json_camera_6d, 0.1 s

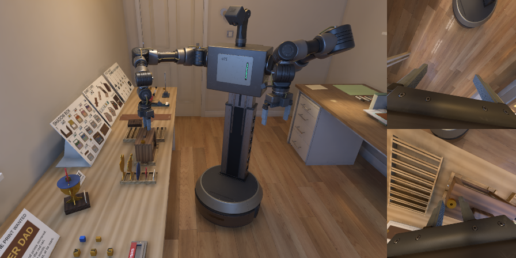R -272 -13 1401, -1 88 47, 60 38 -70, 35. L 361 -42 1053, 0 88 47, 92 -19 36, 110. Base. Camera 793, 1 -88 -47
{"right": {"position": [-0.272, -0.013, 1.401], "rotation": [0.801, -0.275, 0.532, 0.599, 0.381, -0.704], "gripper": 0.035}, "left": {"position": [0.361, -0.042, 1.053], "rotation": [-0.402, -0.429, 0.809, 0.916, -0.187, 0.356], "gripper": 0.110}, "base": [0.000, 0.000, 0.000]}

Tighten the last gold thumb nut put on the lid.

{"right": {"position": [-0.272, -0.013, 1.402], "rotation": [0.801, -0.275, 0.532, 0.599, 0.382, -0.704], "gripper": 0.034}, "left": {"position": [0.361, -0.042, 1.053], "rotation": [-0.402, -0.430, 0.809, 0.916, -0.186, 0.356], "gripper": 0.110}, "base": [0.000, 0.000, 0.000]}
